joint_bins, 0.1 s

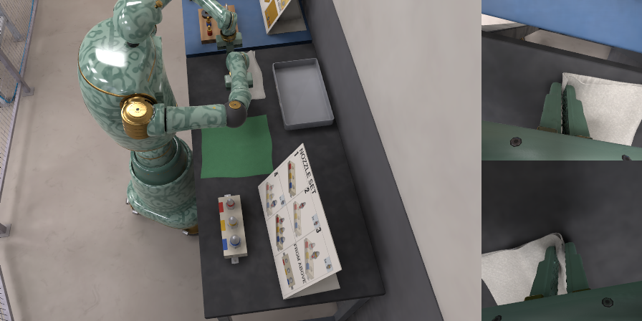R joints 88 2 -99 87 110 -97 26, 417 60 15, -1 0 -100, -100 -1 1, 10. L joints 72 65 -82 119 104 -98 -5, 403 292 14, 0 -1 -100, 100 0 0, 4. Torso joints 314. Base. Camera 352 -1054 1402, 2 50 -87, 99 -12 -4

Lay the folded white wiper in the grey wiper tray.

128 128 128 128 128 128 128 13 128 128 128 128 128 128 128 12 128 128 128 128
